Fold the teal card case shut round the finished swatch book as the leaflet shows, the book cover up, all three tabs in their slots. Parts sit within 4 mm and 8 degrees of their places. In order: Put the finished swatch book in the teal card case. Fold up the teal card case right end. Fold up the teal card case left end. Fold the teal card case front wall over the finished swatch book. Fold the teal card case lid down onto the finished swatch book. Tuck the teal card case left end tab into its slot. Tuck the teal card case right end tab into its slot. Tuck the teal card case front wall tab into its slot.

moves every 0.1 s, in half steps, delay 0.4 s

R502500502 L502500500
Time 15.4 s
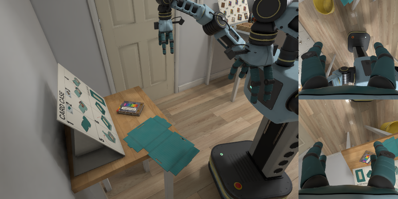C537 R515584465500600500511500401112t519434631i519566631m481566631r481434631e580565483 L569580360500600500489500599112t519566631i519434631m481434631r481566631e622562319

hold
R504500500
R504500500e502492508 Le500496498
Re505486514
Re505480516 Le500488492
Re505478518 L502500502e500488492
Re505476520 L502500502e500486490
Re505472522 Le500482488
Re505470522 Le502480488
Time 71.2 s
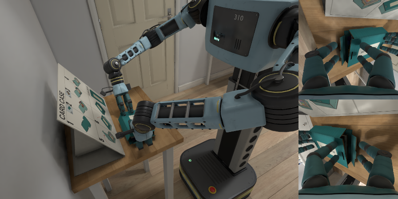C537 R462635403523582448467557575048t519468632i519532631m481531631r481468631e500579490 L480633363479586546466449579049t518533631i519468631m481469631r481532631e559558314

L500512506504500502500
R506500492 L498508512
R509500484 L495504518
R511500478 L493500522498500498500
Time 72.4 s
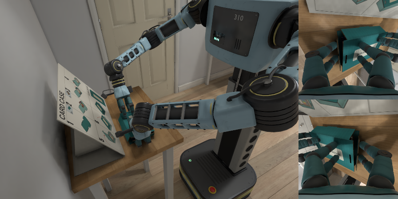C537 R465635398521585452466553578049t518468631i519532631m481532631r481468631e499579486 L478635369479585548466447578048t518532631i519468631m481468631r481532631e557562317

R504500498 Li500501499m500501499
hold
Ri500498500 Lm500502499
Lm500502500
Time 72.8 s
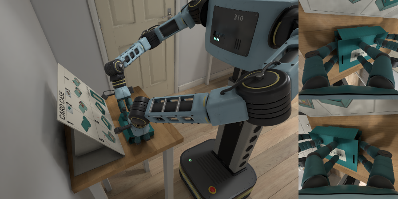C537 R465635396519588456465548580048t519468631i519533631m481533631r481468631e498578484 L477635371481588544465452580048t518532631i519467631m481467631r481532631e555560319

Rm500498500 L502498502t501500499i500502500
R504498498 L500498504
R504500496t499499499 L500498506
hold
Rt499499500m500498501 L502500502t499500500m500503500
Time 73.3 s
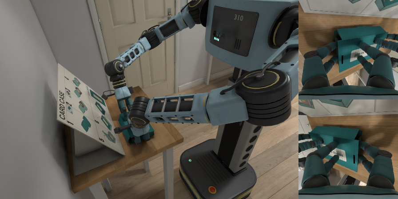C537 R465635396519588456465548580048t519468631i519532631m481533631r481468631e498578484 L477635371481588544465452580049t518532631i519467631m481467631r481532631e554560319

R504504500 L502504502t499500501
R504510500 L502510502i500503500
R502514500 L502514502
R502512498t501501500m500498500 L502514500e496502508
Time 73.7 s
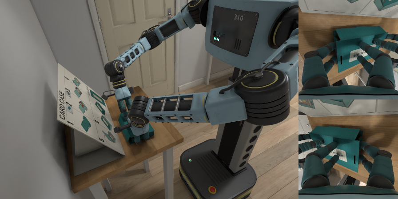C537 R466635396519588456465548580048t518468630i519532631m481532631r481468631e498578484 L477635371481588544465452580048t519532630i519467631m481467631r481532631e554560320

R502512498
R502512498502500500500
Rm500498499 L500512502i500501500m500501500
Lt500497500i500500501
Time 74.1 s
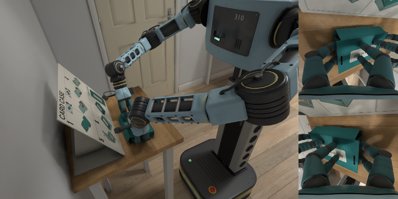C537 R466636396519587455465549580049t518467631i519532631m481532632r481468631e498579483 L477636371480587545465451580048t518533631i519469631m481469631r481532631e554560320

Rt500503501m500499499
R500508498 L500510504m500500501
R500500498t500504501 L500502502t500496500
R502492498 L500494502t500496501
R500492500 L502492500
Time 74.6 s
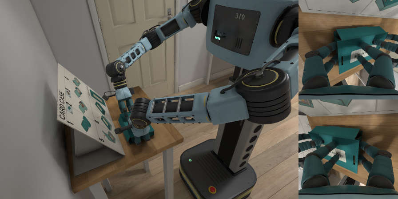C537 R466636396519587454465549580049t519466631i519532631m481532631r481468631e498579483 L477636371480587545465451580049t518534631i519469631m481469631r481532631e554560320

L504494498498500498500t500496501m500501500
Lm500501499
Li500501499m500501499
hold
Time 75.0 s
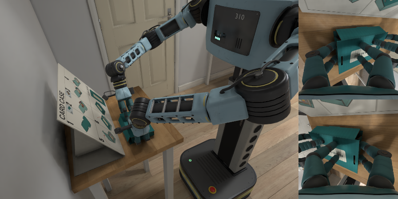C537 R466636396519587455465549580049t518467631i519532631m481532631r481468631e498578484 L477636371480587545465451580049t518533631i519468632m481468632r481532631e554560320

Ri500499500 L502500502t500499499
R504498498t500501499i500499500 Lm500499500
R504500498i500501500 Lt501500499
R502504498t500500499i500501500 L502504500
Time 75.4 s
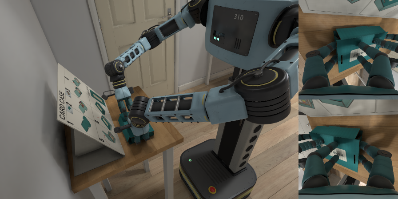C537 R466635396519588456465548580046t519469632i519532631m481532631r481468631e498578484 L477635371481588544465452580046t518530632i519468632m481468631r481532631e554559320

R502510500t500499500i500499500 L502510500t500501499
R502512500t500498500i500499500 L502512500t500501500i500499500
R502512500 L502512502t500501500
R502508500m500499501 L502508502
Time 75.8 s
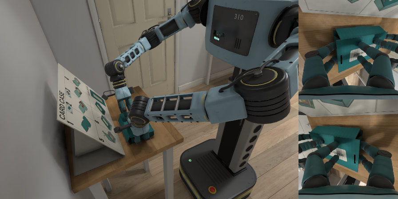C537 R466635396519588456465548580046t519470631i519532631m481532631r481468631e498578484 L477635371481588544465452580046t519530631i519468631m481468631r481532631e554559320

Li500501500m500501500
hold
hold
Rt500499501 L504496498t499501500
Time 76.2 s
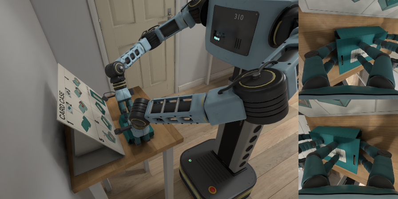C537 R466637396519588456465548580048t519468631i519532631m481532631r481468631e498579483 L477637371481588544465452580048t519531631i519467631m481468631r481532631e554560321

L504492496500498500500t499504500i500498500m500498500r500504500
L506488494498488492500t499505500i500497500m500497500
Rm500499499 L506484492495478482500t500506500i500494500m500494500r500506500
L506484494493470476500
L504484496493468474500t500505500i500494500m500494500r500506500
L504484498491466474500i500495500m500495500
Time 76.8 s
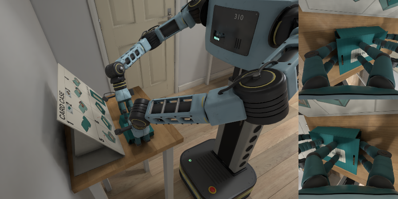C537 R466637396519588456465548580048t519467631i519532631m481532632r481468631e498579483 L477637371481588544465452580049t518533631i519467631m481468631r481532631e554560320

Rt500501499m500501500 L504484498491466474500t500505500i500494500m500494500r500506500
L506484498491466476500t500504500i500495500m500495500r500505500
L504482500489464476500t500505500i500495500m500495500r500506500
L506484502489464478500t500505500i500495500m500495500r500505500
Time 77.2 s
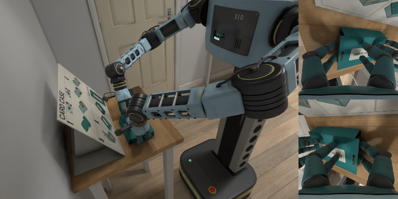C537 R466637396519588456465548580048t519467632i519532631m481531631r481468631e498579483 L478635370485591538447460575061t518539631i519462631m481462631r481538631e552556322

L504482502489464478500t500505500i500495500m500495500r500505500
L504486504489464478500t500505500i500494500m500494500r500505500
L502488504489462478500t500505500i500495500m500495500r500505500
L502490506489460480500t500505500i500495500m500494500r500506500
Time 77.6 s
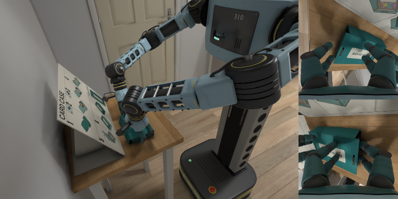C537 R466637396519588456465548580048t519468631i519532631m481532631r481468631e498579483 L478632369492595531427473563072t518544631i519456631m481456631r481544631e549552325

L502492508489460480500t500505500i500495500m500495500r500506500
L502496508489460480500t500504500i500495500m500495500r500505500
L502498508489458482500t500505500i500494500m500495500r500505500
L500498510489458482500m500495500r500504500
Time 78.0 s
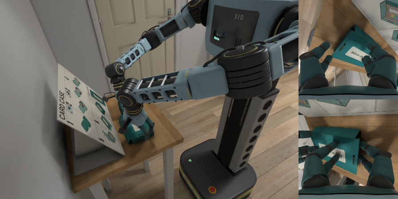C537 R466637396519588456465548580048t519468631i519532631m481532631r481468631e498579483 L478630369499597523412488545084t518550631i519450631m481450631r481549631e546549329

L500500510489458484500t500505500i500494500m500494500r500506500
Rt500501501 L500502510489460484500i500496500m500496500r500504500
L500504510487458484500t500504500i500495500m500496500r500505500
L500506512487458484500i500497500m500497500
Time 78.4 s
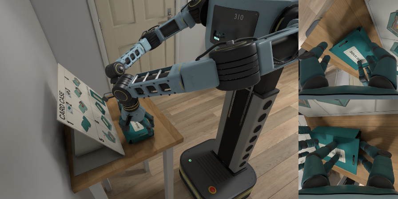C537 R466637396519588456465548580048t519468631i519532631m481532631r481468631e498579483 L478629370505598517402502521095t518556631i519444631m481444631r481555631e543548335

L500508512487458484500t500504500i500496500m500496500r500504500
L500514512487460486500r500503500
L500522510488462488500m500498500
Rt500501499 L500538506490470490500
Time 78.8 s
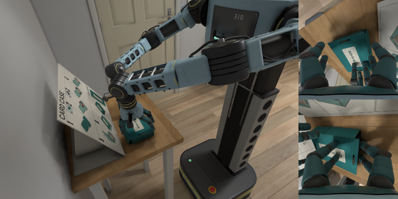C537 R466637396519588456465548580048t519468631i519532631m481532631r481468631e498579483 L478629372511598513401512495107t518562631i519438631m481439631r481561631e541549341

R504498500 L502548504t501499501i500501501m500501501r500498501
L506538502t500495501i500507502m500507502r500492502
L508520502498498502500t500499500i500501500m500501500r500499500
R502496498 Lt500495501i500507502m500507502r500492502
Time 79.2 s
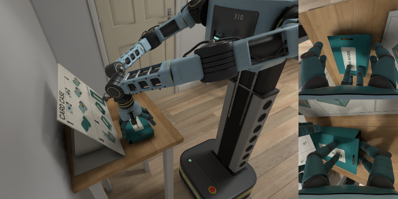C537 R466637396519588456465548580048t519468632i519532631m481532631r481468631e498579483 L478632374518598509407520469112t518566631i519435631m481435631r481566631e539553350

Rt500499500 Lt500496502i500509503m500508503r500493503
R502498498 L506500498500500500500t500494502i500510503m500510503r500491503
L504500498t500495501i500511503m500510503r500491502
Lt500495501i500512503m500512503r500490502
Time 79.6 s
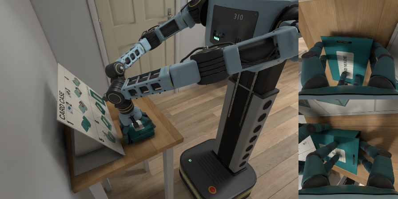C537 R466637396519588456465548580047t519469631i519532631m481532631r481468631e498579483 L478638375520598508410521461111t518563632i519436631m481436632r481563632e539560358

hold
Lt501500500i500508502m500507502r500496501
Lt500502499i500505501m500504501r500499500
Lt500503499i500503501m500502500r500501500
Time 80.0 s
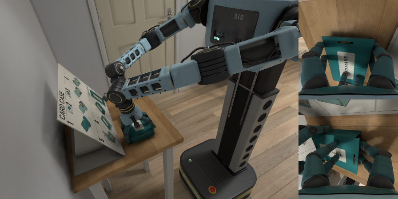C537 R466637396519588456465548580048t519468631i519532631m481532631r481468631e498579483 L478638375520598508411521461105t518559633i519438632m481438632r481559633e539560357

L502502498t500501500i500501500m500501500
L500502496t500498500i500500501m500501500r500499500
Lt500500501i500499500m500499500r500500501
hold
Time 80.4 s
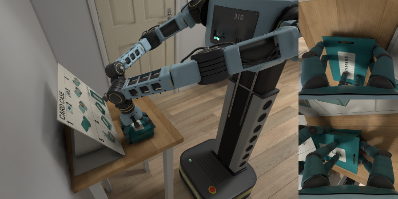C537 R466637396519588456465548580048t519468631i519532631m481532631r481468631e498579483 L478638375520598508411522461103t519558633i519439632m481439633r481558633e539560358

hold
L504500498
Li500502501
Lr500499500
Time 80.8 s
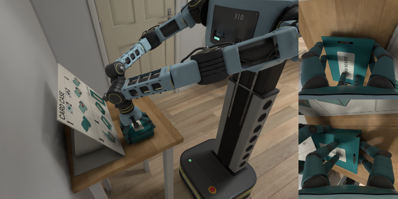C537 R466637396519588456465548580048t519468631i519532631m481532631r481468631e498579483 L477639375520598508411521461106t519558633i519436632m481437632r481559633e539561359

Li500503501m500503501
R502502500 Lt500499500
R502506500 Li500504502m500504502
R502508498
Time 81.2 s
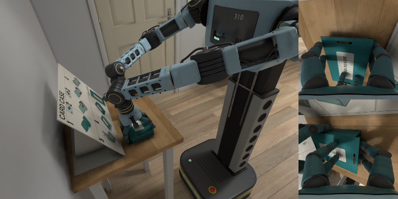C537 R466637396519588456465548580048t519468631i519532631m481532631r481468631e498579483 L477639375520598508411521461109t519560633i519435631m481435631r481560633e539561360

Li500504502m500504502r500498501
Lt500502499i500505501r500499500
L506500500t500495501i500514503m500513503r500489502
Rt500501501 Lt500487503i500524505m500524505r500478504
L508500500t500484503i500528505m500528504r500474504
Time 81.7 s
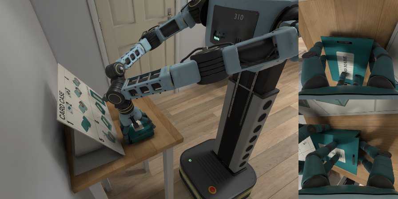C537 R466638396519588456465548580048t519468631i519532631m481532631r481468631e498579483 L477639375520598508411521461109t519560633i519435632m481435632r481561633e539561360

Rr500500501 Li500527504
Rt500501500 Li500527504m500526504
R504504498t500502500 Lr500477503
Rr500501500 Lt500489502
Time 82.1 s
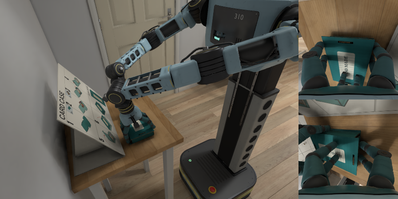C537 R466638396519587455465549580048t519467631i519532631m481532631r481468631e498579483 L478639375520598508411521461103t519558633i519438632m481439633r481558633e539560359

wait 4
R504506500
Rt501502500
R504508500 L502502498t500494501i500513503m500513503r500489502
R502510498t500503500 Lt500499500i500499500m500499500r500499500
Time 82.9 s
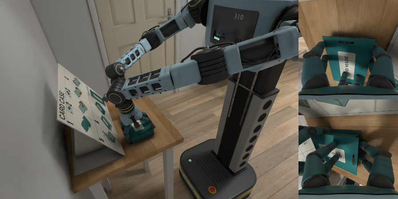C537 R466638396519587455465549580048t518467631i519532631m481532631r481468631e498579483 L478638375520598508411522461100t519556634i519440633m481440633r481557634e539560358

R502510498 Lt500502500i500498500m500498500r500502500
R502512498 L500502496i500499500m500499500
hold
L498502496m500501500
Rt500504499r500502500
Li500502500m500502500
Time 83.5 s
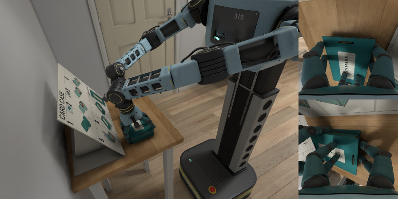C537 R466638396519587454465549580049t519467631i519532631m481532631r481467631e498579483 L478638375520598508411521461103t519557633i519437633m481438633r481558634e539560359

Rt500505500 Li500503501m500503501
Li500504501m500504501
hold
Rr500502500 Li500505501m500505501r500503499
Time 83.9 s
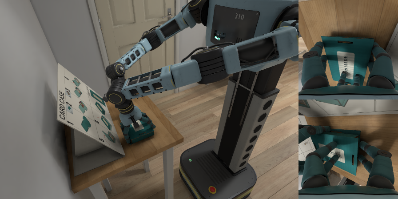C537 R466638396519587454465550579049t519467631i519532631m481532631r481467631e499579483 L477638375519598508410521461106t519558634i519436632m481436632r481557634e539562361

R504508498t500505500 Li500505502
R504502500 Li500506502m500506502
R504498500 Lr500503499
R502496500 Li500507502r500504499
R502494500 Lm500507502
Lt500499501m500507502
Rr500499500 Li500506502
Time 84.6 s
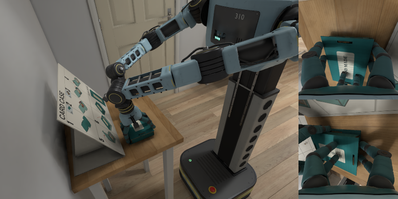C537 R466638396519587454465550580048t519468631i519532631m481532631r481468631e499579483 L477639375519598508410521461106t519558634i519436632m481436632r481557634e539562362

Rt500501500 Lm500506502
R502500498t500499500 Li500506502
hold
R502502498t500498500 Lt500497500m500506502
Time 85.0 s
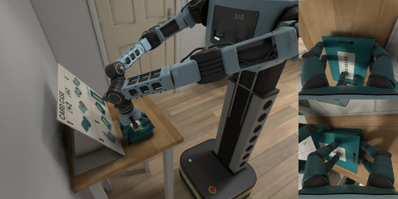C537 R466637396519587455465548580045t519471631i519532631m481533631r481469631e498579483 L477639375519598508410521461105t518559634i519437632m481438632r481559634e539562361

R502506498 Lr500499500
R502512498t500498500
R504514498t500498500 Lt500497501
R504514498 Lt500496501
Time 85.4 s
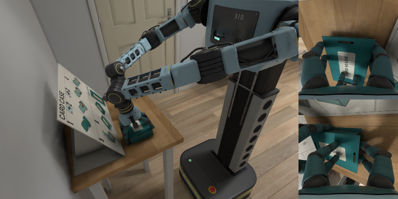C537 R466637396519588456465548580045t519471631i519532631m481533631r481468631e498579483 L477638375519598508410521461105t518559634i519438632m481438633r481560633e539562362

Rt500499500 Li500505502m500505502r500498501
hold
Lr500497501
Rr500502500 Lt500495502
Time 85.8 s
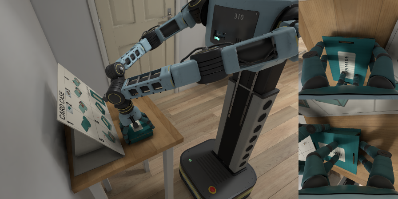C537 R466638396519587455465549580047t519469631i519532631m481533631r481468631e498579483 L477638375519598508410521461104t518559633i519438633m481439633r481561633e539562362

Lr500496501
R504504498t500500501 L506484496
R504496500r500503501 L510454492500502502500r500496501
R496480510504500502500t500495501i500505500m500505501r500497501 L517432479502506506500r500496501
R485458529506500504500t500495500m500505500 L531430469506514510500i500501501m500501501r500498501
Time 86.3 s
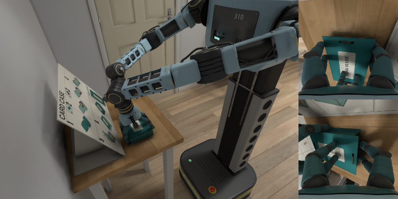C537 R465638396519587455465549580048t519468630i519532631m481532631r481467631e499579483 L477638375520598508410521461104t518559634i519438633m481439633r481560633e539562362

R476444543508500504500t500488500i500513500m500512500r500488500 L543442462509520514500t500503499i500497499m500497499r500502500e528422385
R474444549512498506500t500489500i500512500m500511500r500488500e491476516 L549454460511524518500t500508498i500494498m500494498r500505499e538432395
R470450549514498505500i500510500m500510500r500489499 L548462456509526518500t500509497i500494497m500494497r500507497
R468454547516498507500t500487500i500514500m500515500r500485500 L548468454509526518500t500507497i500495497m500495497r500506497
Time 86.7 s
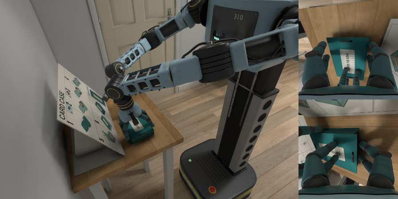C537 R465637397519588456465548580052t519465631i519533631m481534631r481466632e498579483 L478631372518598507409519463096t518554635i519442634m481443635r481557634e539554351

R468454545518498507500t500490500m500512500r500489500 L546470454509526518500t500505498i500497498m500496498r500505498
R468454545518498507500t500485500i500519500m500518500r500482500 L548470456509526518500i500498499
R475462537514500505500t500488499 L541474464507522514500
R487476521508500504500 L525484479i500499500
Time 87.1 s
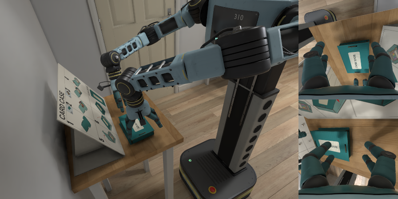C537 R459627406516591462463541583076t519453632i519546631m481546631r481454631e497574488 L485624365508599510403510477109t518562633i519437632m481437633r481562633e545541332

hold
L502498500500500500500
hold
L502500500
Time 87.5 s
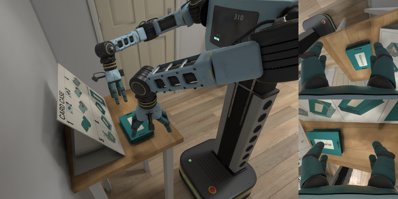C537 R454620413513595471461532586112t519436631i519565632m481564632r481436632e495569489 L493619358500599514400501492112t518566631i519435631m481435631r481566631e555535318

hold
hold
hold
L504498500
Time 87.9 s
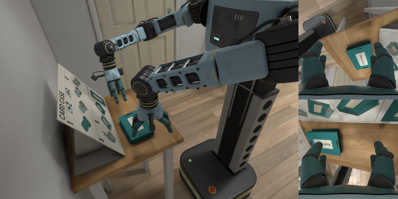C537 R453620414512595472461531587112t519434631i519567631m481566631r481434631e495569489 L493619358499599514400501493112t518566631i519434631m481434631r481566631e556534317

hold
hold
L504498500
hold
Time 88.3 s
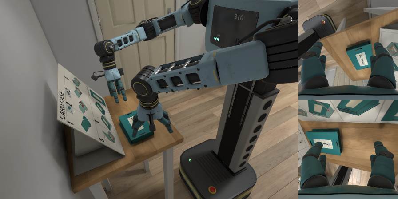C537 R453620414512595472461531587112t519434631i519567631m481566631r481434631e495569489 L493619358499599514400501493112t518566631i519434631m481434631r481566631e556534317

hold
hold
hold
hold
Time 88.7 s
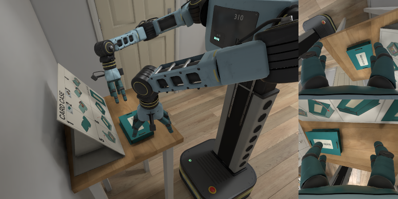C537 R453620414512595472461531587112t519434631i519567631m481566631r481434631e495569489 L493618358499599514400501493112t518566631i519434631m481434631r481566631e556534316

done
